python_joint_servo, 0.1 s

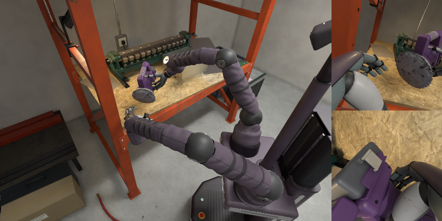R joints -22 29 -55 90 50 27 97, 708 -461 188, 97 18 -17, -11 -31 -94, 83, tips 9 -6 141, 20 90 141, 4 94 140, -12 97 136, -28 92 121. L joints -10 49 11 74 59 34 -43, 668 -164 151, -23 -80 -55, -91 38 -18, 114, tips 15 24 137, 21 -110 140, 4 -109 140, -13 -110 136, -28 -111 118. Torso joints 528. Camera 392 591 922, 13 -72 -68, -99 -17 -1
right.servo_j([-0.379, 0.512, -0.961, 1.564, 0.875, 0.477, 1.694])
right.gripper.move(0.083)
right.move_thumb(0.009, -0.006, 0.141)
right.move_index(0.020, 0.090, 0.141)
right.move_middle(0.004, 0.094, 0.140)
right.move_ring(-0.012, 0.097, 0.136)
right.move_little(-0.028, 0.092, 0.121)
left.servo_j([-0.169, 0.858, 0.192, 1.287, 1.038, 0.588, -0.748])
left.gripper.move(0.114)
left.move_thumb(0.015, 0.024, 0.137)
left.move_index(0.021, -0.110, 0.140)
left.move_middle(0.004, -0.109, 0.140)
left.move_ring(-0.013, -0.110, 0.136)
left.move_little(-0.028, -0.111, 0.118)
torso.move(0.528)

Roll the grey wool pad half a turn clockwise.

right.servo_j([-0.485, 0.553, -1.090, 1.620, 0.785, 0.331, 1.692])
right.gripper.move(0.069)
right.move_thumb(0.009, 0.023, 0.142)
right.move_index(0.021, 0.067, 0.137)
right.move_middle(0.004, 0.079, 0.138)
right.move_ring(-0.012, 0.089, 0.136)
right.move_little(-0.027, 0.088, 0.121)
left.servo_j([-0.166, 0.858, 0.194, 1.289, 1.040, 0.588, -0.752])
left.move_index(0.022, -0.110, 0.141)
